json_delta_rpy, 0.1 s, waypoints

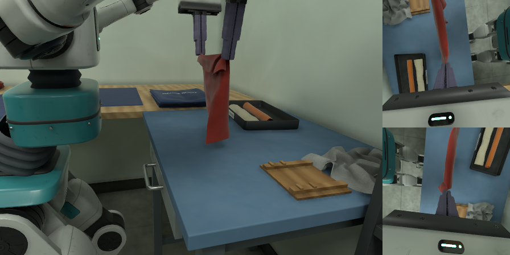R 434 -160 1072, 1 21 -98, 100 -6 0, 2. L 447 66 1071, -1 -21 -98, -100 7 0, 3. Base. Camera 163 -715 1087, 30 90 -31, 95 -31 3

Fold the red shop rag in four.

{"right": {"position": {"x": 0.1, "y": -0.2, "z": -0.2}, "grip": 0.03}, "left": {"position": {"x": 0.2, "y": 0.0, "z": -0.2}, "rotation": {"roll": -0.2, "pitch": -0.3, "yaw": -0.1}, "grip": 0.05}}
